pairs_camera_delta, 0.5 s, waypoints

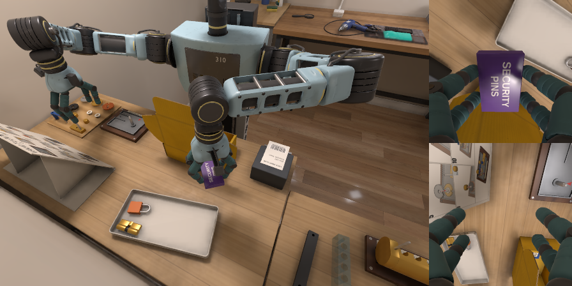R -419 -109 640, 3 67 74, 34 -70 62, 80, tips 19 -48 131, 19 48 131, -19 48 131, -19 -48 131. L -9 73 525, 2 67 74, -97 18 -14, 45, tips 19 30 131, 19 -31 131, -19 -31 131, -19 30 131. Base. Camera 647, -3 -67 -74

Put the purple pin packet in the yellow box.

R: position x=+0 y=+0 z=+0 rotation rx=+0.0 ry=-0.1 rz=+0.1 grip=-1 thumb thumb_x=+0 thumb_y=+0 thumb_z=+0 index index_x=+0 index_y=+0 index_z=+0 middle middle_x=+0 middle_y=+0 middle_z=+0 ring ring_x=+0 ring_y=+0 ring_z=+0 | L: position x=+86 y=-91 z=+1 rotation rx=+0.1 ry=-11.2 rz=-13.7 grip=-15 thumb thumb_x=+0 thumb_y=-7 thumb_z=-1 index index_x=+0 index_y=+12 index_z=-2 middle middle_x=+0 middle_y=+11 middle_z=-2 ring ring_x=+0 ring_y=-11 ring_z=-3 | base forward=+0 left=+0 turn_left=+0.0
